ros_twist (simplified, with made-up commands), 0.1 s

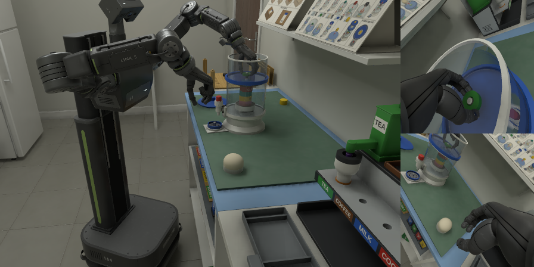R 503 -261 290, 0 0 -100, 66 75 0, 19, tips 13 24 104, 20 55 105, 6 56 105, -8 34 55, -18 33 50. L 541 219 265, 1 1 -100, -98 21 -1, 33, tips 12 -17 104, 20 -62 105, 5 -63 105, -9 -36 47, -18 -35 42. Base. Camera 814 -1079 603, -32 84 -43, 94 35 -1

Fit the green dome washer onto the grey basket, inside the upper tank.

right_twist: {linear: {x: 0.000, y: 0.000, z: 0.000}, angular: {x: 0.00, y: 0.00, z: 0.00}}
right_gripper: {position: 0.019}
right_thumb: {thumb_x: 0.000, thumb_y: 0.000, thumb_z: 0.000}
right_index: {index_x: 0.000, index_y: 0.000, index_z: 0.000}
right_middle: {middle_x: 0.000, middle_y: 0.000, middle_z: 0.000}
right_ring: {ring_x: 0.000, ring_y: 0.000, ring_z: 0.000}
right_little: {little_x: 0.000, little_y: 0.000, little_z: 0.000}
left_twist: {linear: {x: 0.002, y: -0.009, z: -0.024}, angular: {x: 0.00, y: 0.00, z: 0.00}}
left_gripper: {position: 0.019}
left_thumb: {thumb_x: 0.000, thumb_y: 0.000, thumb_z: 0.000}
left_index: {index_x: 0.000, index_y: 0.000, index_z: 0.000}
left_middle: {middle_x: 0.000, middle_y: 0.000, middle_z: 0.000}
left_ring: {ring_x: 0.000, ring_y: 0.000, ring_z: 0.000}
left_little: {little_x: 0.000, little_y: 0.000, little_z: 0.000}
cmd_vel: {linear: {x: 0.000, y: 0.000}, angular: {z: 0.00}}
